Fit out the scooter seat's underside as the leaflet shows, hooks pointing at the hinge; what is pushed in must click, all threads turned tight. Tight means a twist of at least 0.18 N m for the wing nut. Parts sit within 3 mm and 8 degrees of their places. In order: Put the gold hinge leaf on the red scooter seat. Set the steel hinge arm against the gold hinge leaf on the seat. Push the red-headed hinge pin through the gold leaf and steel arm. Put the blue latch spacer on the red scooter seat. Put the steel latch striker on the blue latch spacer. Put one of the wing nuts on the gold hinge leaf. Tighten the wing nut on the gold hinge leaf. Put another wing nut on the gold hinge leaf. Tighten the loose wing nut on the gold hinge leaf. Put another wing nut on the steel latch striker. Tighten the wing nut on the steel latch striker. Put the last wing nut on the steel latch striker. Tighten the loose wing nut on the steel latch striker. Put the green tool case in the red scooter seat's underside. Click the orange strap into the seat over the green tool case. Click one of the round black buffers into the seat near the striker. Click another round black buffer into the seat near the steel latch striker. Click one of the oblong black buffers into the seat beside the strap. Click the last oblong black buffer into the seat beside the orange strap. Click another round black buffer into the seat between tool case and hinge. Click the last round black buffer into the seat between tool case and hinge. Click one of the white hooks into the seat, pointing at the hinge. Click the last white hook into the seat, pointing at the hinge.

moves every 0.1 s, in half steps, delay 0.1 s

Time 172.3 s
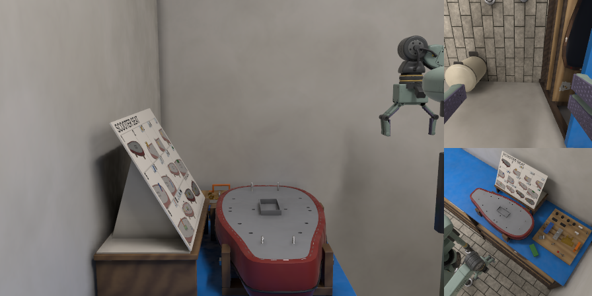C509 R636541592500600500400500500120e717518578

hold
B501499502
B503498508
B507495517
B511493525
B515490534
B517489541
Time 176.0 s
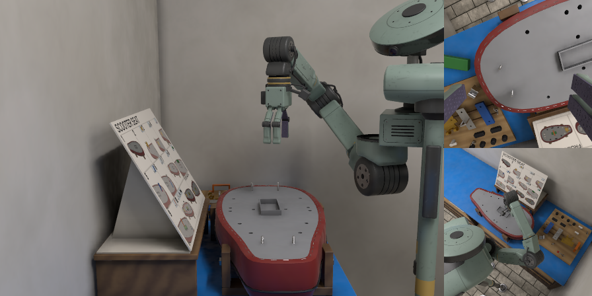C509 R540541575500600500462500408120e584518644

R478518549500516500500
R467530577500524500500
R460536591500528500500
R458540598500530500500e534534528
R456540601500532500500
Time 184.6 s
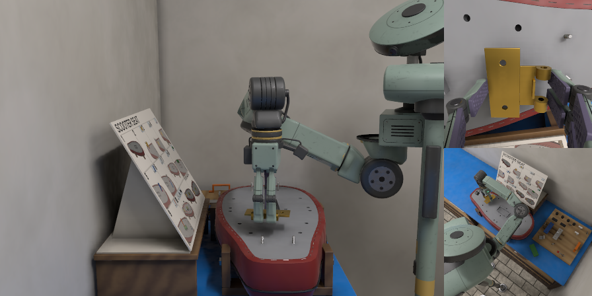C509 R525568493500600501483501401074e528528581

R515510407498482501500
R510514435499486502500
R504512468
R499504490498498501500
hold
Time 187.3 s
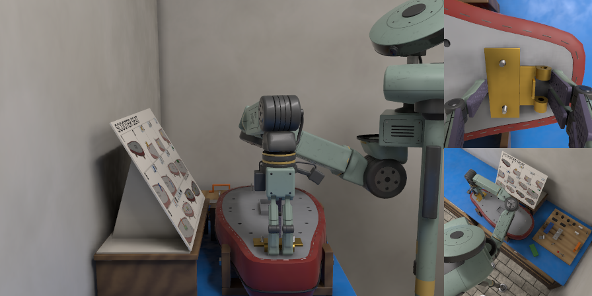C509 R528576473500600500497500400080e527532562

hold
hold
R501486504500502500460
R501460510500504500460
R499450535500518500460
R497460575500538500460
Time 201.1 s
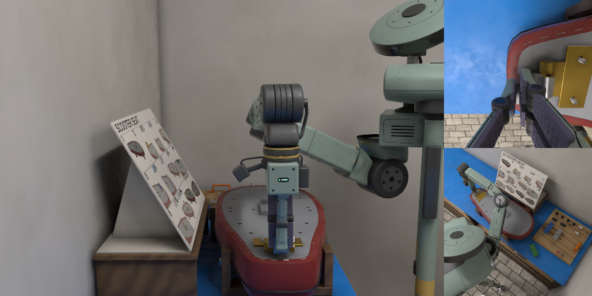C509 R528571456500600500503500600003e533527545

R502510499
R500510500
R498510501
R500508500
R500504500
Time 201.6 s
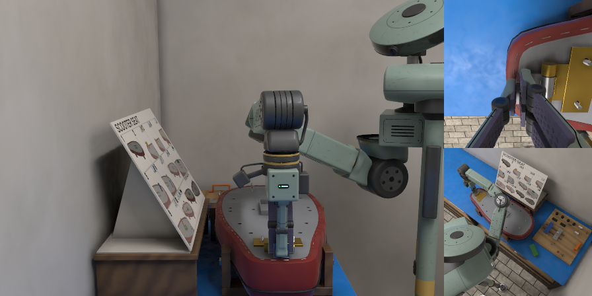C509 R528574456500600500503500600003e532529545

hold
hold
R500502500500500500510
R500502500500500500508
hold
hold
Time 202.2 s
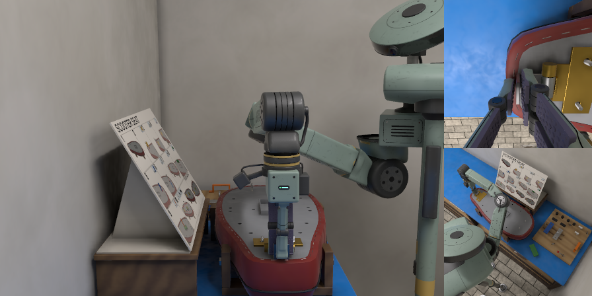C509 R528574456500600500503500600013e532529545

R500486500
R500460500
R501446520500496500512
R501456558500486500500
R500474593500480500500
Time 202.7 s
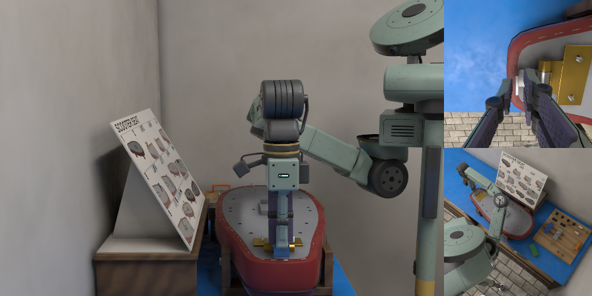C509 R528567457500600500502500600014e533526546

R500488610500476500500
R501496614500476500500e482506612
R499500614501476498500
R500502616501476498500
R502500615502474499500
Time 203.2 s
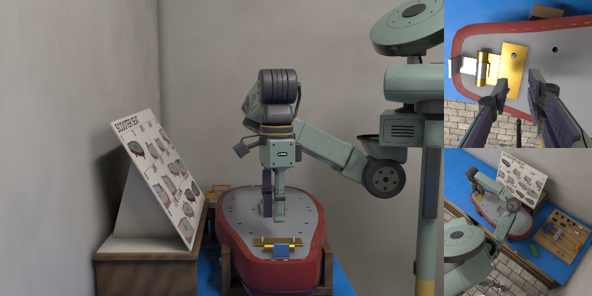C509 R528564483500600499483500598026e529525572

R502500617502474499500
R500500616502474499500
R500500616501476498500e513534602
R501500614501476498500e520534598
R501502614502474499500e540512605
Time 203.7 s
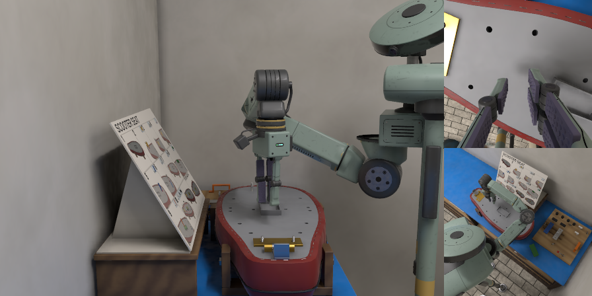C509 R528564513500600499461500592026e531530599

R501500614502474499500e552504604
R500500616502476499500e565498603
R500500616502476499500e567508598
R500500616502476499500e578504593
R503498611501476498500e585502585
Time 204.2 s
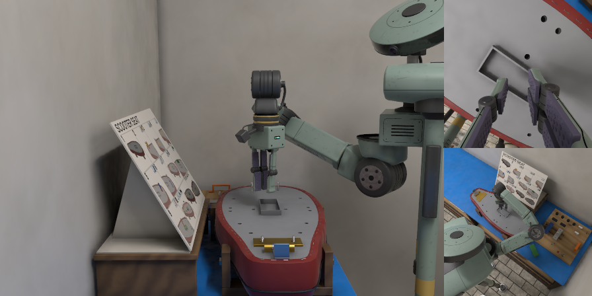C509 R528564542499600500442500582026e545533626

R501500612502476499500e591500577
R501498614502474499500e600494571
R501500614502474499500e608490562
R501500612502476499500e605490551
R501502612502476499500e596500543
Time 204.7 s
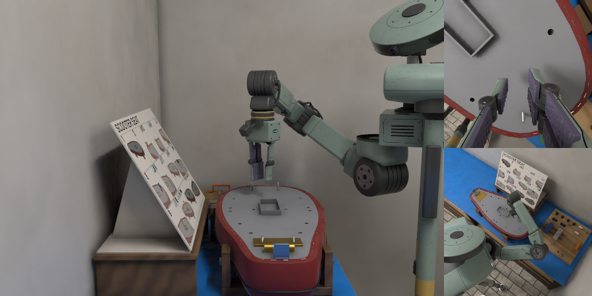C509 R528563571500600500426500567026e570532646

R499502612500476500500e595504537
R501510612500476500500e595502529
R500522610502476499500e587506523
R500530610502476499500e583504517
R500536608502476499500e573514516
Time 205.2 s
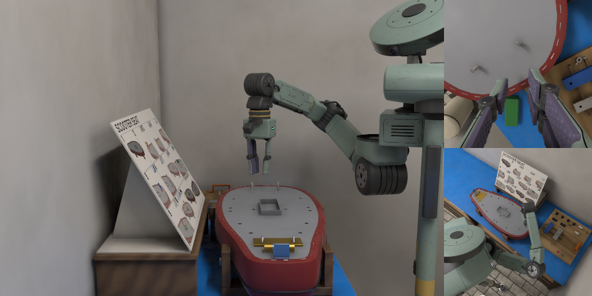C509 R528566600500600500413500550026e594534655

R502538607502476501500e569512511
R501544605502476501500e558520509
R501544605500476500500e554506502
R500546601500476500500e542514503
R500544601502478501500
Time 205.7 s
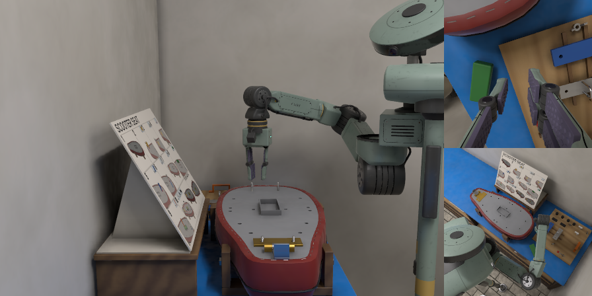C509 R529576627500600499405500531026e611537658

R499546604502478501500e529526507
R499546604502478499500e523510502
R501546603502476499500e518516504
R499540591501478502500e508526506
R499534573501484502500
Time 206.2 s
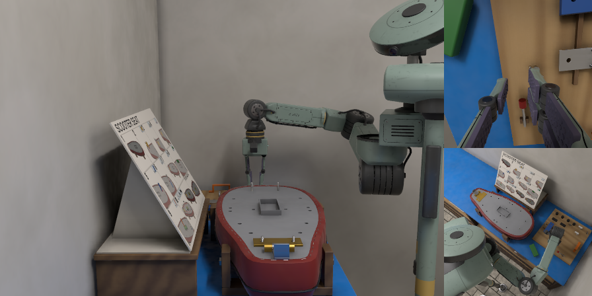C509 R529588654500600500401500511026e617542659

R499522550502490499500
R499510521502494499500
hold
hold
hold
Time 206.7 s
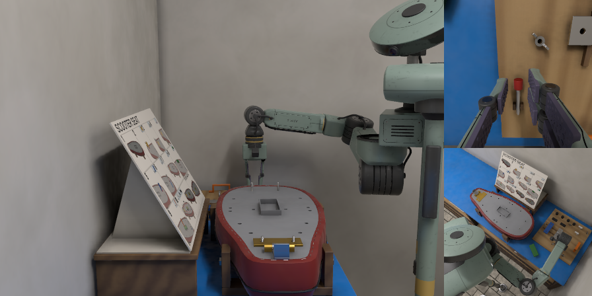C509 R529593665500600500400500502026e618546660

hold
R498514501
R498528501
R498536501
R500532500
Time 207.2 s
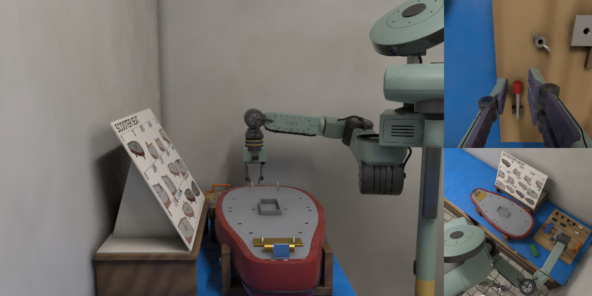C509 R528596665500600500400500502026e618547660

R500526500
R500520500
R500512500
hold
hold
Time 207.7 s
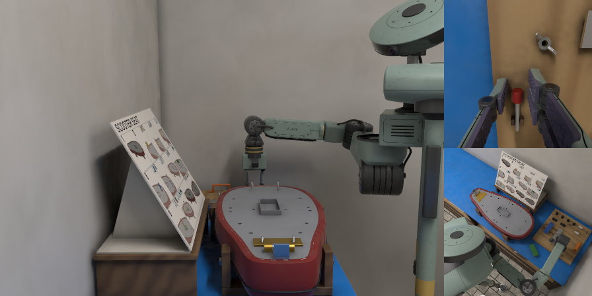C509 R528602665500600500400500502026e618550661

R500498500500500500483
hold
hold
hold
hold
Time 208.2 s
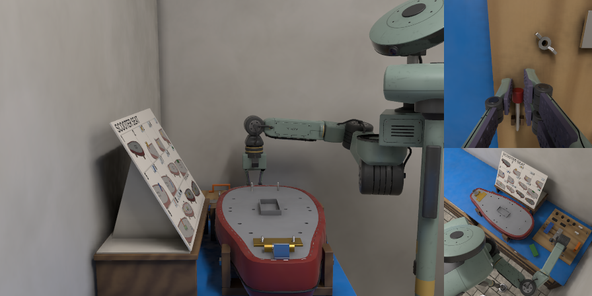C509 R529602665500600500400500502014e618550661

hold
R500500500500500500494
hold
hold
hold
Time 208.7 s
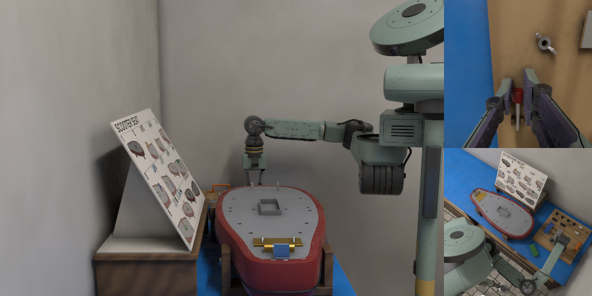C509 R529602665500600500400500502013e618550661

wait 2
R500474494
R501450481500496500504
R507436448500488500500
R511440416500480500500
R513444401500478500500
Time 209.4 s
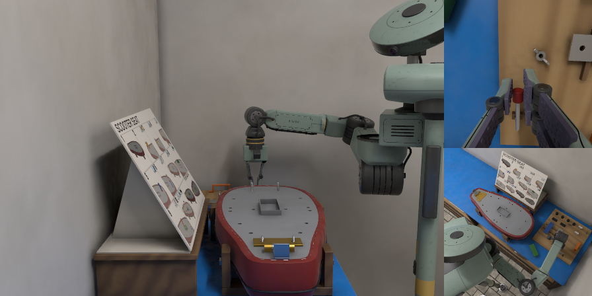C509 R529592658500600500400500497013e619546660

R514446397500478500500
R514446397498476499500
R513444393498476499500
R512444397498476499500
R514446395500476500500
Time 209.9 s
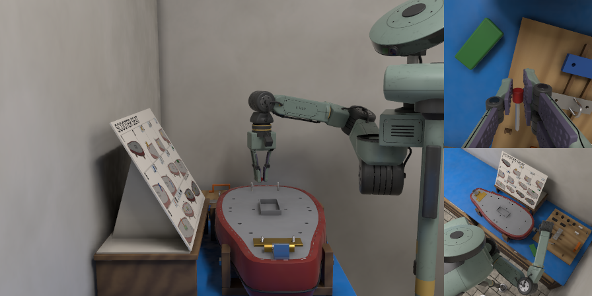C509 R533578631500600501403500477013e618538658

R513452393498476501500
R514458389498476499500
R513464385498474499500e455462485
R513468385499474498500e451456480
R515474384500474500500
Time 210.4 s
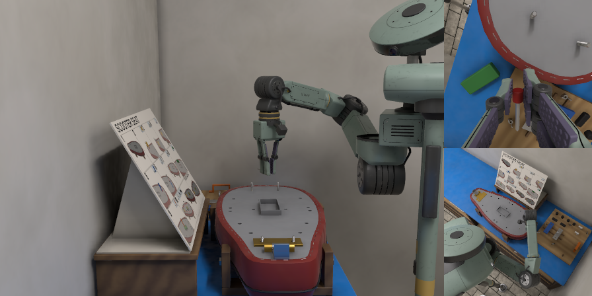C509 R536566604500600501410500456013e609529655

R515482384498474501500
R514490382498474499500e411492484
R512498383498474499500e395500480
R512504383498474499500e385506471
R514504382498474501500e387498457
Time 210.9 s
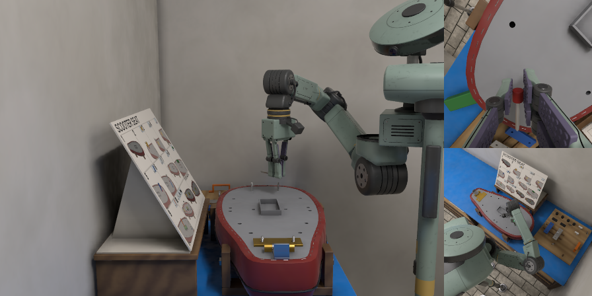C509 R540563574500600501423501437013e590523649

R516504382498472501500e380502447
R514504382498472501500e374508432
R514506382498474499500e379506418
R514504380498474499500e384506407
R514502380498474501500e396502397
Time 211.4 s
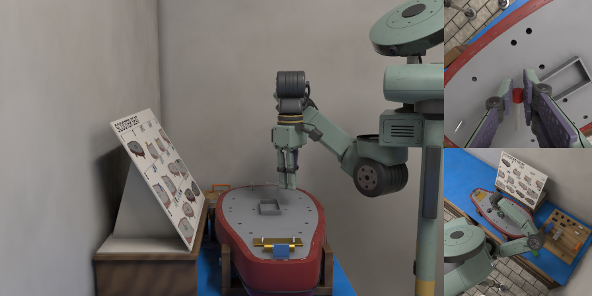C509 R544564544500600501440501420013e559523633

R514504380498474501500e404510387
R514506382498474501500e417512381
R514504380498474501500e430508378
R512504383498474501500e438518374
R514504382498474501500e450518373
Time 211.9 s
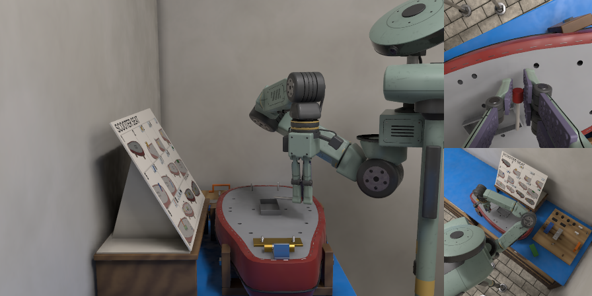C509 R548565514500600501460501408013e536524604

R514506382498474501500
R514504382498474501500
R514504380498472501500
R512504383498474501500
R512508381498474501500
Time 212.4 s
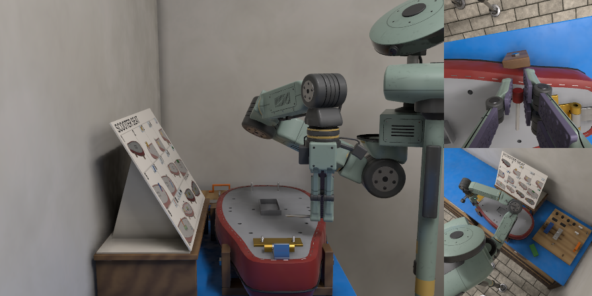C509 R552566484500600501483501401013e529525571

R511514392496476501500
R506534428496484501500
R500548467498492501500
R496538493
hold
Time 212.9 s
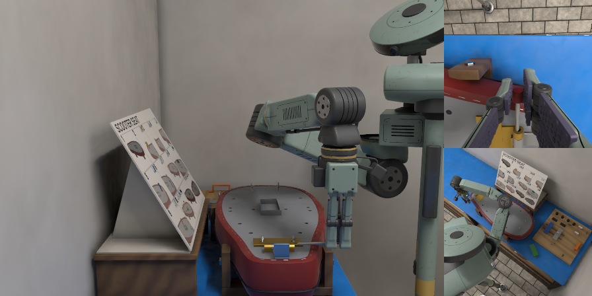C509 R555574465500600501497501400013e530529550

R498502501
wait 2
R500500500
R498500501
R496500501500498500500
R492500500
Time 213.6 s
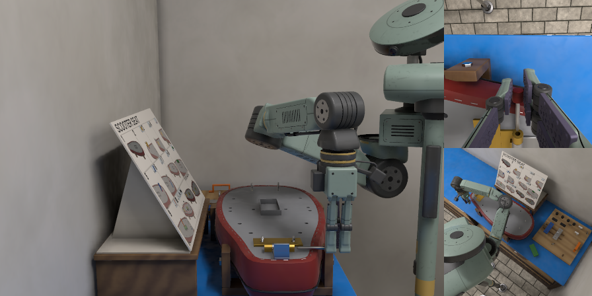C509 R554575465500600500497500400013e530530550

R490500501
R488500501
R488500501
R487500499
R487500499
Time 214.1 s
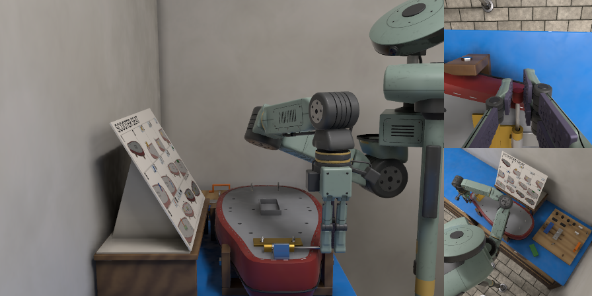C509 R552575465500600500498500400013e529530551

R488500501
R488500501
R488500501
R488500501
R488500501
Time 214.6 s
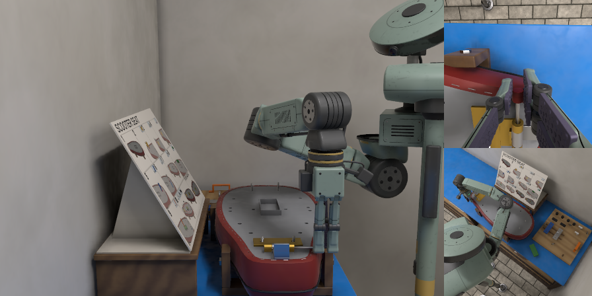C509 R549575465500600500498500400013e529531552

R489500499
R489500499
R489500499
R488500501
R488500501
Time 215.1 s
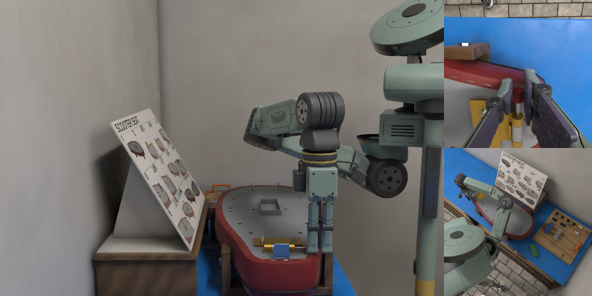C509 R546575465500600500498500400013e529531552

R488500501
R487500499
R487500499
R487500499
R488500501
